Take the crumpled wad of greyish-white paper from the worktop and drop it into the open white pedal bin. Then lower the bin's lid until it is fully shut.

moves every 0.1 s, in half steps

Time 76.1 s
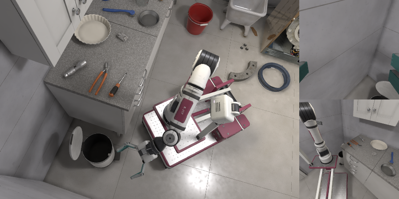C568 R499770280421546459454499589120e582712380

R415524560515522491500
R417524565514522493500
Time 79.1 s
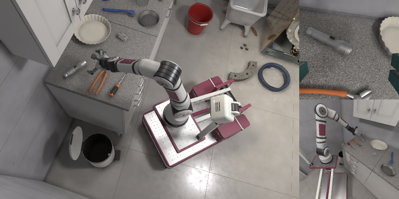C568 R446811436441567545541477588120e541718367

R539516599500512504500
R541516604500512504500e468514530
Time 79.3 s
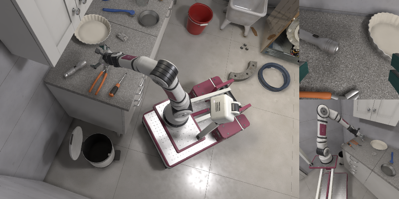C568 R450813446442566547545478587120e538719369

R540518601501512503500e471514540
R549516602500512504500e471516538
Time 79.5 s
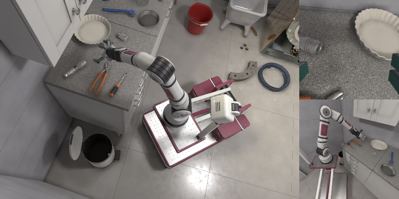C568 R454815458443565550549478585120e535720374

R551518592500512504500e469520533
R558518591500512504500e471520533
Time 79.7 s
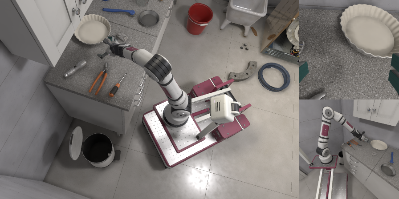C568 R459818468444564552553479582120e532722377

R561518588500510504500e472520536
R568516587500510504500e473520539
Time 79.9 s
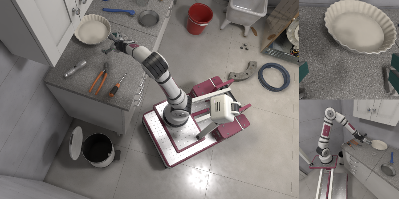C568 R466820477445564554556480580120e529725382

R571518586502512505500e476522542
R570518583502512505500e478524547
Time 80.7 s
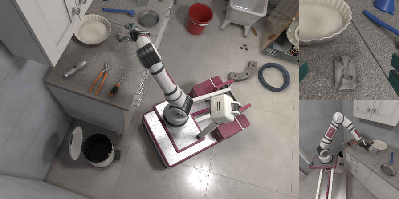C568 R487827504448560561566482573120e523733400

R507498505
hold
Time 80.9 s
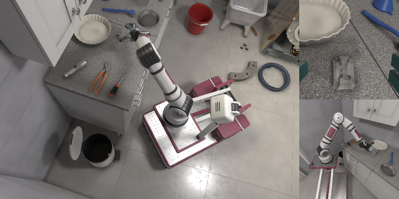C568 R488827505449560562566482573120e522734400

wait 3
R503494499
R504492500
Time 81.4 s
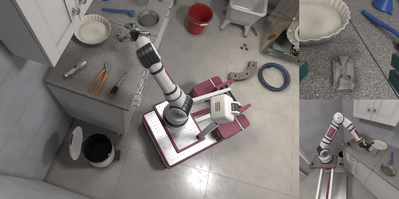C568 R488827505449560562566482573120e522734400

hold
R503496499
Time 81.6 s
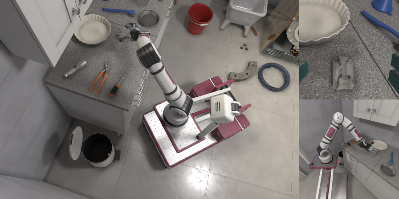C568 R488826505449560562566482573120e523734400

hold
hold
R501510498
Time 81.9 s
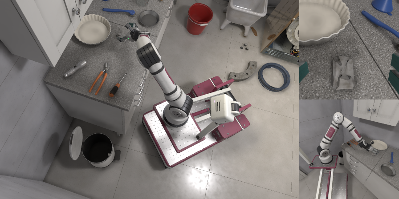C568 R488826505449560562566482573120e523734400

R498526499500500500488
R491544505
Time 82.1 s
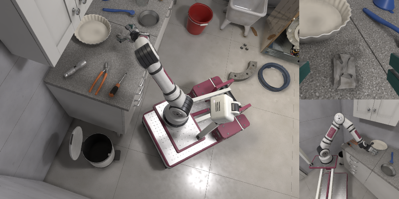C568 R488829505449560562566482573117e520735401

R486556512499500502480
R485552515
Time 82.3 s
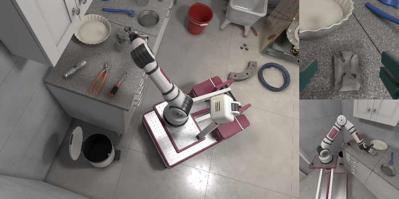C568 R485837506449560561566482573096e516740403

R486540518500502500494
R491524511
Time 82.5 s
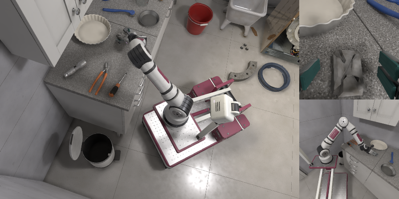C568 R484841508449560562567482573092e513745406

R495512507500500500500
hold
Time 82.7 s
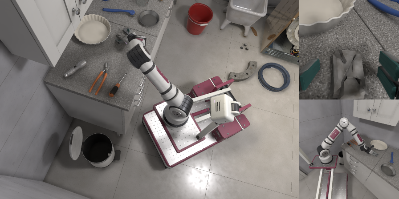C568 R483842509449560562566482573092e511746407

hold
hold
R501500498500500500460
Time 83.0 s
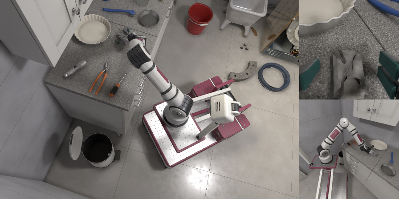C568 R483842509449560561566483573092e512746407

R501500498500500500460
R503498499501500498460
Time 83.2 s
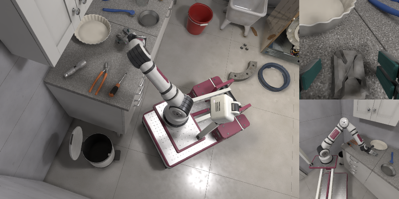C568 R483842508448560561566483573081e512746407

R504500502501502498460
R503500503501502498460
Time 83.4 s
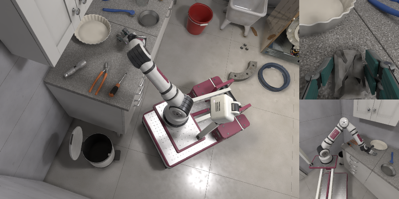C568 R483842509448560561566483573052e512746407

R502500501500500500490
R501496498500500500490
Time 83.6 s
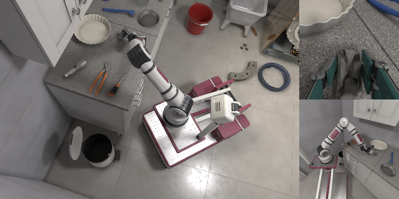C568 R484842509449560562567482572040e512746407

R500488496500500500490
R502468494500500500490
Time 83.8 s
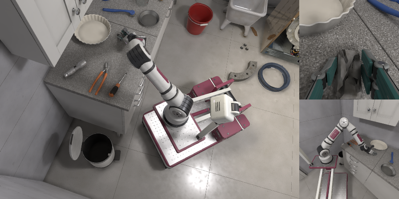C568 R483842509449560562567482572038e512746406

R507446494500500500490
R510430491500500500490
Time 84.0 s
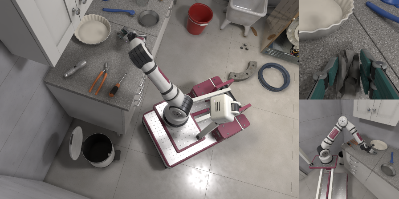C568 R484837508449560562567482572035e515742404

R514422488500500500490
R514428488500500500490
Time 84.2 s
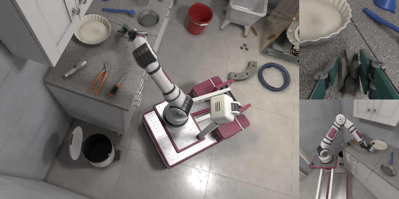C568 R485829507449560562567482572033e520736401

R511446489
R505468493
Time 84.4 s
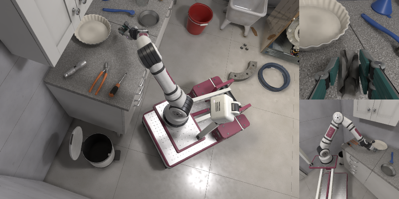C568 R486823506449560562567482572033e524732399

hold
hold
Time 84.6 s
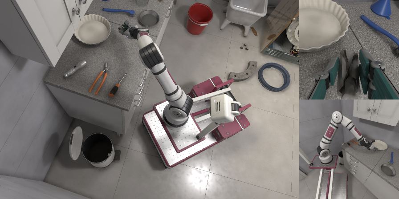C568 R486821505449560562567482572033e525731398

R503498499
hold
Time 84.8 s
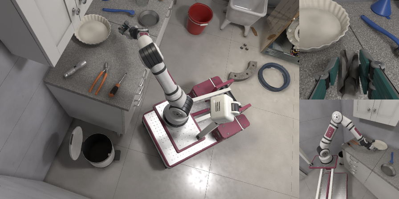C568 R486821505449560562567482572033e525731398

R502496496
R498496488499498502500
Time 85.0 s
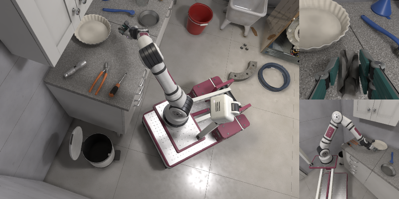C568 R486821505449560561566482573033e525731398

R493496475
R487496462499498502500
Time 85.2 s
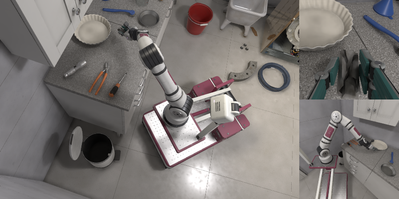C568 R485821502448560561566483573033e525731397

R482498449497496501500
R478498437497494503500
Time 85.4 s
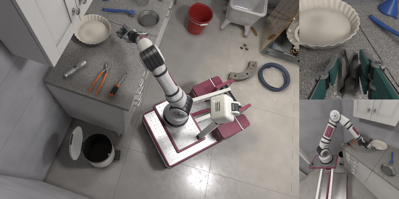C568 R483822496447560559565484574033e526729394

R472498421497494503500
R467498408494494504500
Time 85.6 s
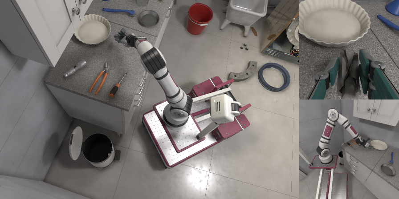C568 R479822487445560557563486576033e527727389

R461498400494492504500
R461498395494490504500
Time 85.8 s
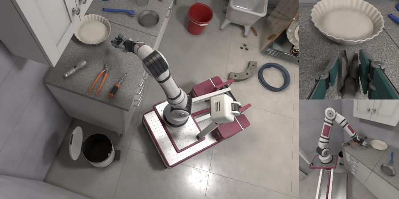C568 R475822476442561554561488578033e529725383

R461498395494490504500
R459498394494492504500
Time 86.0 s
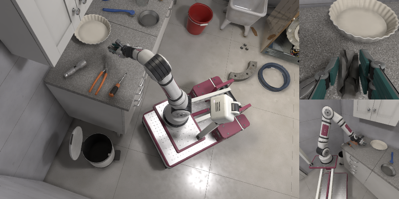C568 R472822467440561552559490580033e531722378

R460498393494492504500
R460498393494490504500
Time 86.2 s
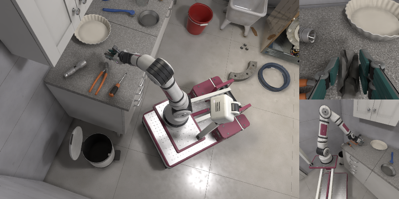C568 R467822452437561548556493582033e534721372

R461498395494490504500e523490460
R461498395494492504500e519492458
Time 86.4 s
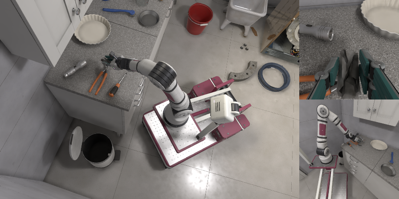C568 R462822441435561545554496584033e536720367

R461498395494492504500e514494456
R459498394494492504500e510498454
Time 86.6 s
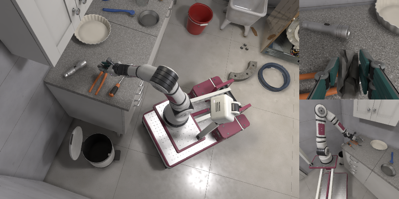C568 R458822430433561541551498586033e538719362

R460500393494490504500
R462498393494490504500
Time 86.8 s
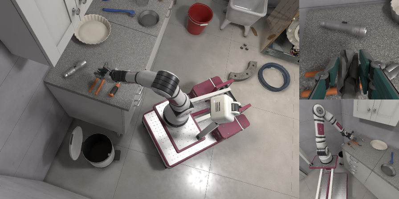C568 R454823418431561538548501588033e539719357

R461496395494490504500
R459498394494492504500
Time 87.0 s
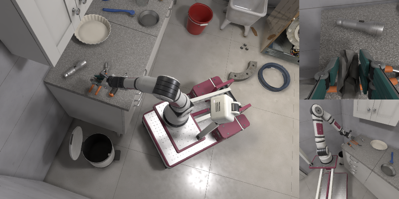C568 R449823406429561534545504589033e540720352

R460500397494492504500
R462504398496492505500
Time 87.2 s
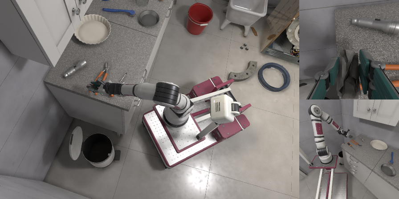C568 R446823398427561532544505590033e540721346

R466512404494492504500
R471522412494494504500
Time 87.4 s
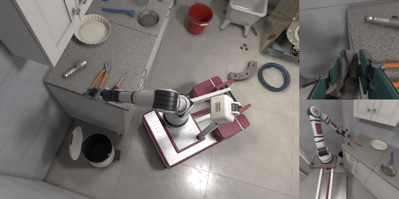C568 R441825385425560528541508591033e539723339

R477536425494494504500
R482552434494496504500
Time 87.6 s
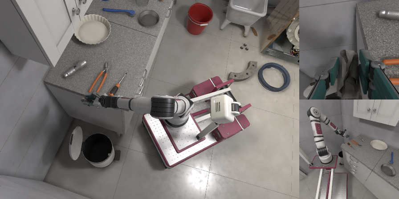C568 R439830376424560525539510592033e536726334

R488568445492498503500e453542461
R493580454492498503500e444552462
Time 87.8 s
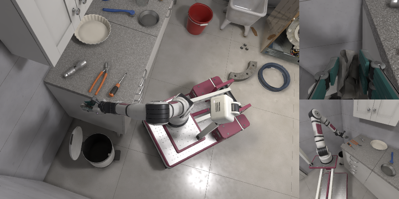C568 R438838371423560524539513591033e532731329

R497592464492500503500e437564459
R500600468492502503500e434574455
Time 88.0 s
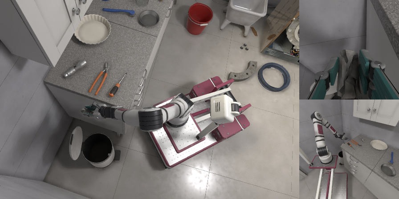C568 R437849367423559522539516591033e525738324

R503604471493502501500
R503606471493500501500
